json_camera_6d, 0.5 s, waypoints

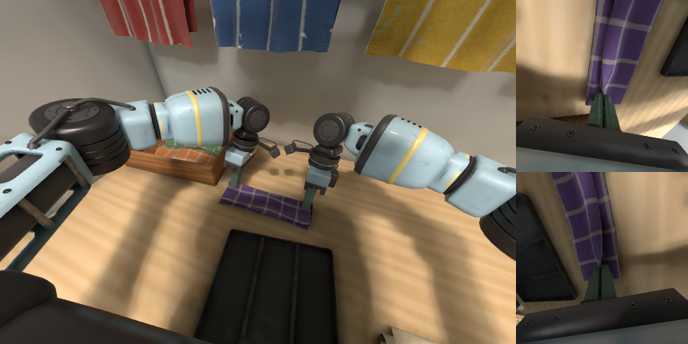R 131 86 496, -16 86 48, 32 -42 85, 2. L -70 33 548, -26 83 50, -32 41 -85, 2. Base. Head 12 45. Camera 445, 0 -71 -71
{"right": {"position": [0.131, 0.086, 0.496], "rotation": [-0.933, -0.295, 0.205, 0.319, -0.418, 0.851], "gripper": 0.002}, "left": {"position": [-0.070, 0.033, 0.548], "rotation": [0.910, 0.382, -0.160, -0.323, 0.414, -0.851], "gripper": 0.002}, "base": [0.000, 0.000, 0.000], "head": [0.211, 0.784]}

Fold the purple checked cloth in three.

{"right": {"position": [0.132, 0.085, 0.499], "rotation": [-0.936, -0.291, 0.196, 0.330, -0.534, 0.778], "gripper": 0.017}, "left": {"position": [-0.069, 0.033, 0.551], "rotation": [0.918, 0.371, -0.140, -0.334, 0.533, -0.777], "gripper": 0.017}, "base": [0.000, 0.000, 0.000], "head": [0.209, 0.786]}
